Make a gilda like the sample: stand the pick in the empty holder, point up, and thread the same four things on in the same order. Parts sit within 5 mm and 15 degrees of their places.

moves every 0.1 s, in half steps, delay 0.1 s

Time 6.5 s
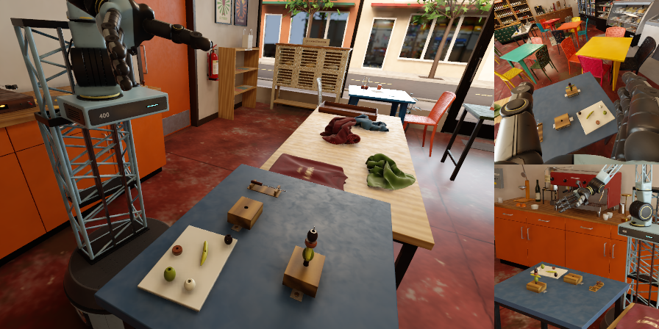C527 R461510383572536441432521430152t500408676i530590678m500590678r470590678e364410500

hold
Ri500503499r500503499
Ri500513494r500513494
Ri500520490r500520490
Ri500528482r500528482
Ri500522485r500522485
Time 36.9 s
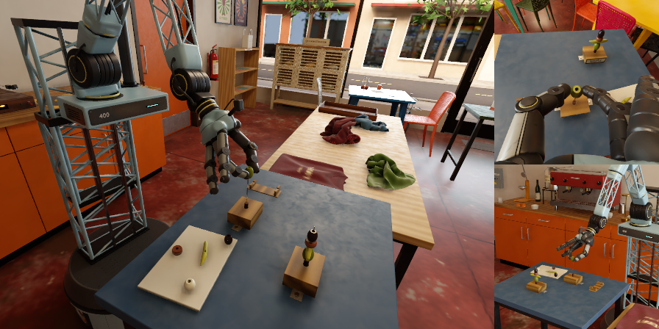C527 R505578398560565453441497420019t500478676i530613667m500520678r470606671e423432471

R499502499
hold
R500500500
R500504500
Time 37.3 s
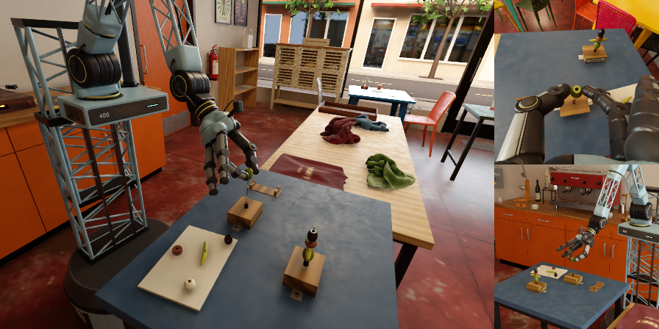C527 R505578398560565453441497420019t500478676i530613667m500520678r470606671e423432470

R500516500
R500532500
R500544500e535528488
R500550500e539532486
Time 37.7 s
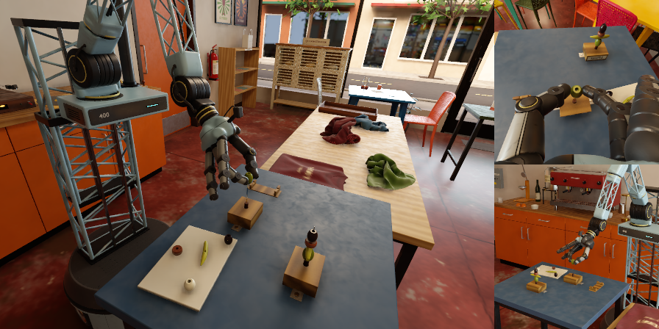C527 R505583398560565453441497420019t500478676i530613667m500520678r470606671e426434469

R500552500e539534484
R500548500
R500538500
R499528501
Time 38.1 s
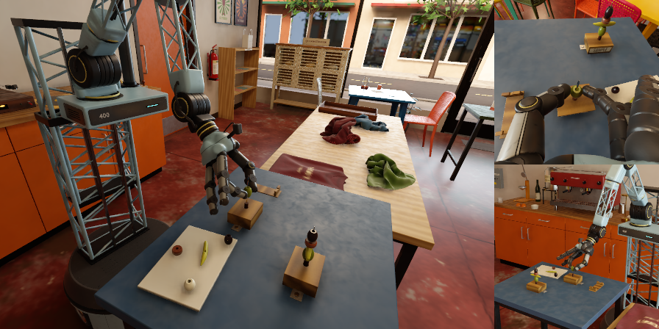C527 R505594398560565453441497419019t500478676i530613667m500520678r470606671e434441466

R499520501
R500514500
hold
hold
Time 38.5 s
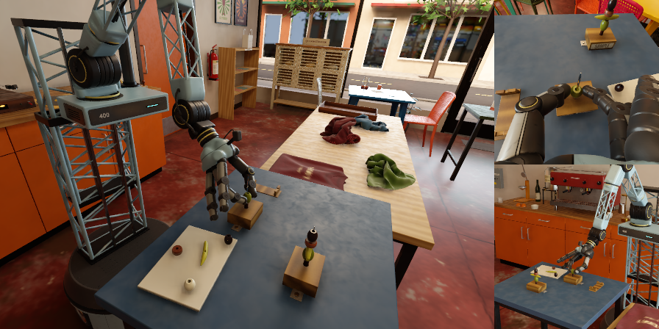C527 R505598398560565453441497419019t500478676i530613667m500520678r470606671e437444463

hold
Rt500503499m500496499
Rt500501500i500501500m500499500
Rt500499500m500501500
hold
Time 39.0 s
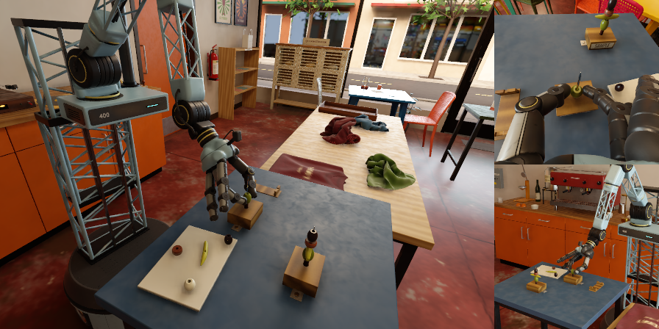C527 R505598398560565453441497419020t500477676i530613667m500521679r470606671e437444463

Rt500499500m500501500
Rt500498500i500499501
Rt500496500m500504500
Rt500495500i500504497m500505500r500507495
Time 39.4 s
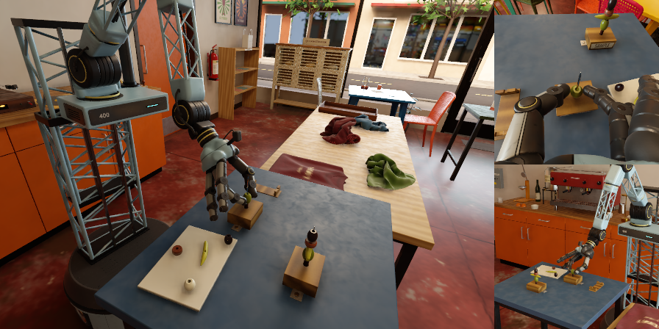C527 R505598398560565453441497419024t500475676i530613667m500522679r470606671e437444463

Ri500508494r500513491
Ri500508493r500514490
Ri500508493r500511491
Rm500500499r500506494
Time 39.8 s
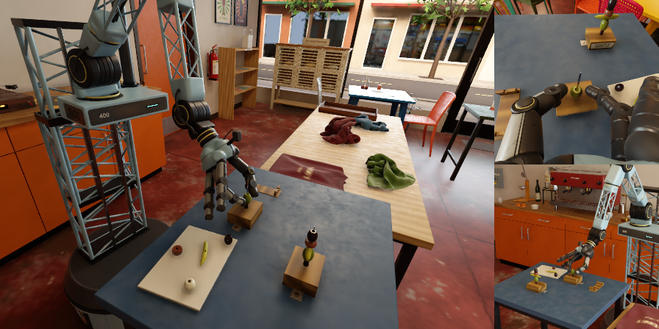C527 R505598398560565453441497419032t500471676i530618663m500526679r470619662e437444464

Ri500505496r500504496
Ri500505496
Ri500505496
Ri500503497
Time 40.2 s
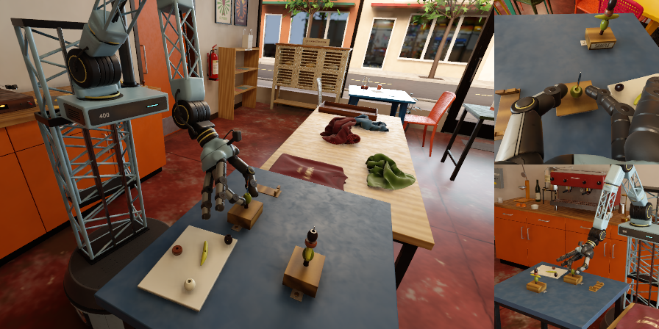C527 R505598398560565453441497419032t500471676i530622659m500526678r470624657e437444464

Rr500501500
R496498501
R485494511
R468488521501500501500
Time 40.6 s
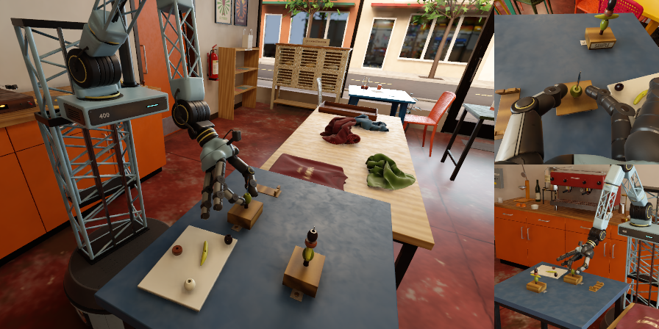C527 R504598399560565453441497419032t500471676i530624657m500526678r470625657e437444464

R449484527504504504500
R438484524507512507500
R438492502515524516500
R447500480523534522500
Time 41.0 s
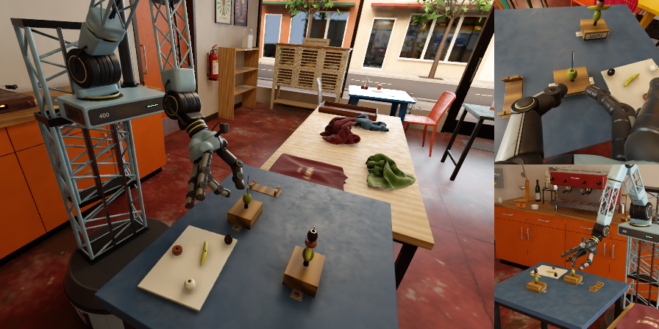C527 R491595403551572452434497425032t500471676i530625657m500526678r470625657e430437469

R458504460527540524500
R467504452529540523500
R477502445530538521500
R483502437533538519500
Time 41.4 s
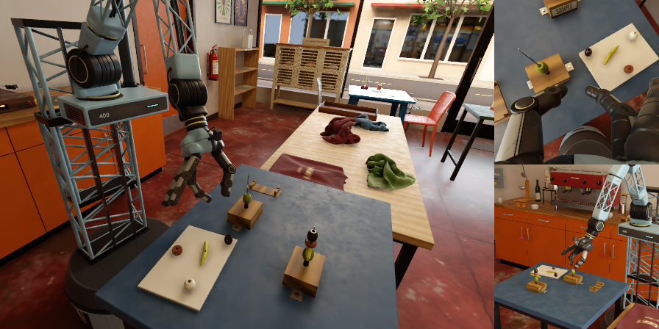C527 R483596394526587458416499446032t500471676i530625657m500526678r470625657e431436472

R487504431533540516500e531530478
R488504427533538516500
R493502423533538513500
R500502419534536507500
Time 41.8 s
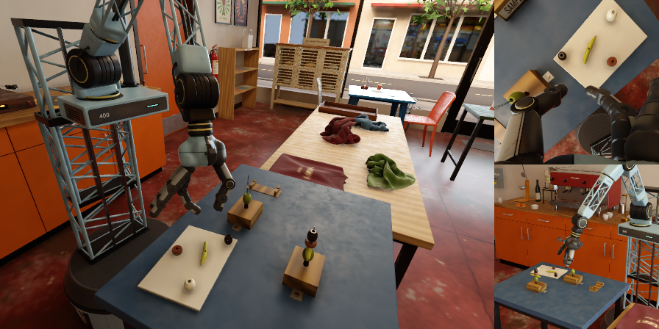C527 R480597381508596473405500469032t500471676i530625657m500526678r470625657e435441467

R506504417531532504500
R511504423527528503500
R513504437521522502500
R509502454515516502500
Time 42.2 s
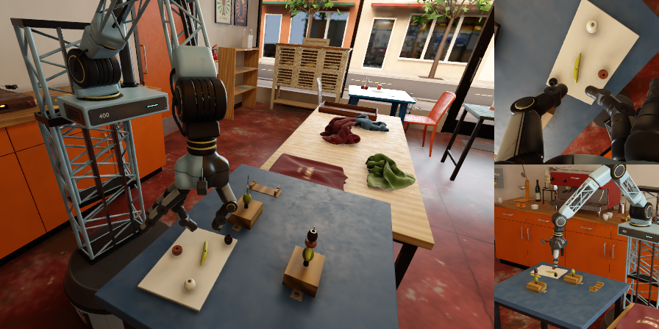C527 R481598364500600495400500494032t500471676i530625657m500526678r470625657e441456449

R504502469508510500500
R502500482504506499500
hold
R500500497
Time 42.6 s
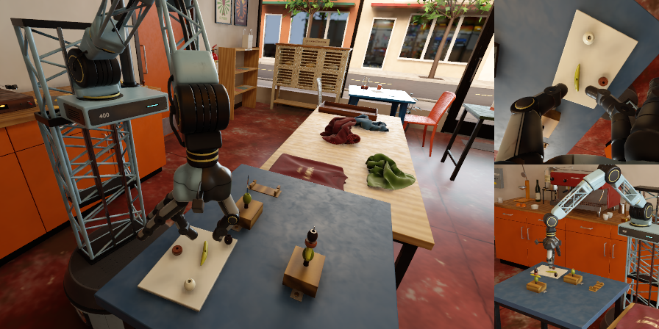C527 R482598359500600500400500500032t500471676i530625657m500526678r470625657e441460444

R500500497500500500500
hold
hold
hold
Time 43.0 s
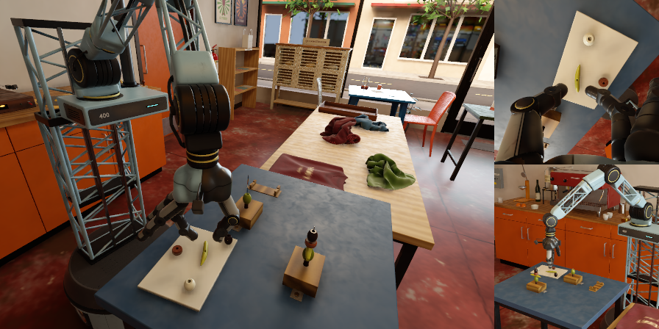C527 R482598359500600500400500500032t500471676i530625657m500526678r470625657e441461444

R499512499t500504499m500499500
R499526496500502500500t500502499
R499536496t500504499i500498502m500496499r500498502
R499536499t500501500i500501500m500500501r500499500
R500530500t500502500m500497500
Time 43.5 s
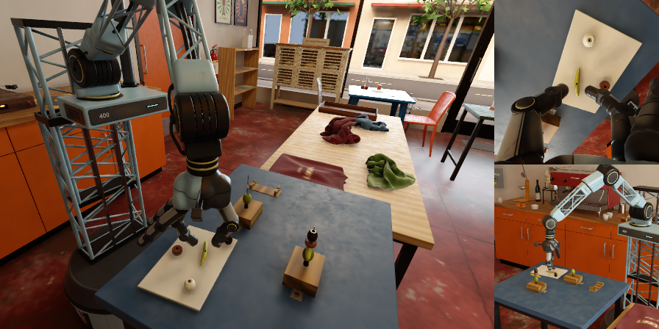C527 R482604358499600500400499501027t500474676i530624657m500524677r470624657e443464441

R500524500t500502500i500499501
R500520500t500501500i500499500m500499500r500503497
R501514501m500499500
R501506501t500503499i500499501m500494498r500503497
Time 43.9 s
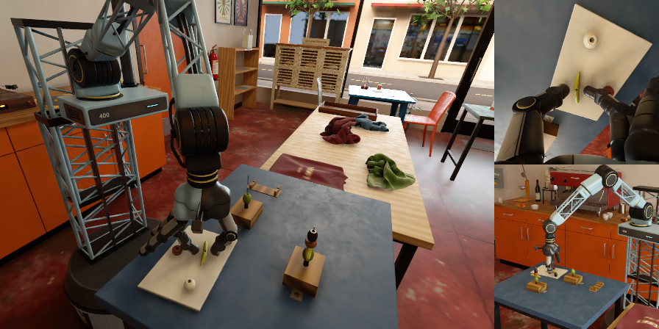C527 R482609358500600500400500501024t500475676i530622659m500523678r470619662e444467440

Rt500500501i500503497m500499500r500505495
Rt500503499i500503498m500496499r500503497
Rt500499500i500505496m500502501r500503497
Rt500501500m500501501r500506494
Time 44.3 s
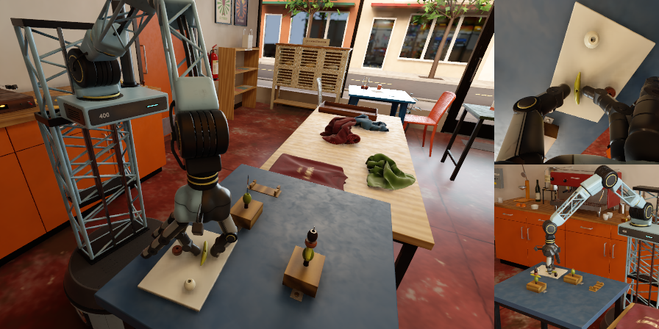C527 R482609358500600500400500501020t500477675i530622660m500520677r470618663e444467440

Rt500503501i500502498m500497501
hold
Rt500504500m500495500
Rt500505500m500495500
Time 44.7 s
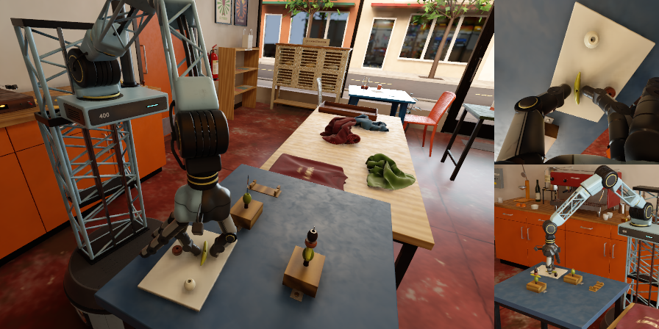C527 R482609358500600500400500501016t500479676i530622659m500518678r470619662e444467440

Rt500505500m500495500
Rt500505500i500503497m500495500
Rt500501500m500498500
Rt500503498i500501499m500494497r500504497
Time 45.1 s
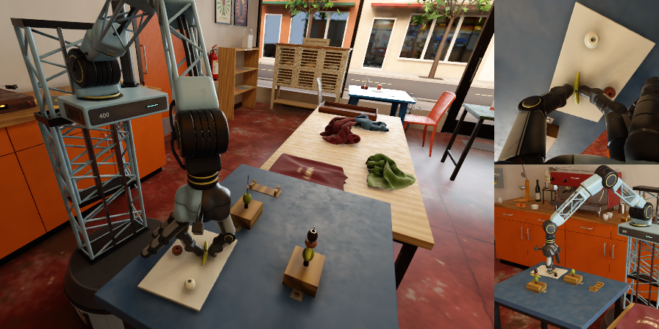C527 R482609358500600500400500501009t500482676i530621660m500514679r470619662e444467440

R500500500i500498502r500501500
R500484500t500505498i500496503m500493497r500498502
R500464500i500496503m500494498r500495504
R501440504500494500500i500497502m500495499
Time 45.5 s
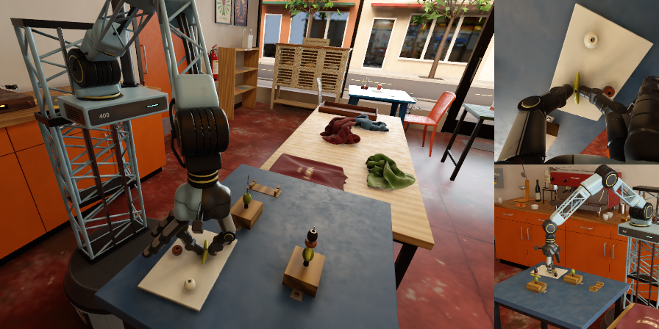C527 R482607358500600500400500501008t500482676i530617664m500513678r470619662e444466441

R504432510500482500500t500504499
R509444516500466500500r500499501
R513468523500454500500i500505496
R517482525500448500500
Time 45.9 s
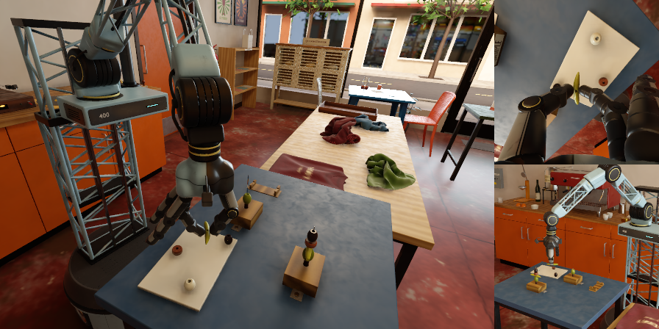C527 R483595361500600500401500483008t500483676i530611668m500514678r470616664e440458445

R517482525500448500500r500500499
R516480526500448500500
R514482528501448499500i500504497m500494498
R516482526501448499500m500493497r500502498
